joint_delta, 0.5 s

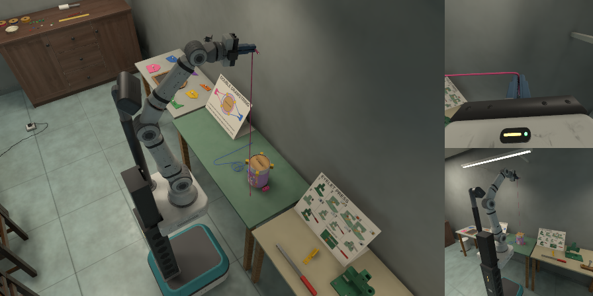R joints 11 -18 63 1 54 -91, 420 -63 1047, 97 -17 -15, 15 -3 99, 3. Torso joints 611. Base. Camera -224 -936 1718, 33 57 -76, 86 -52 -2

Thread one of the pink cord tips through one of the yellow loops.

R500500500500500500497 B500500500
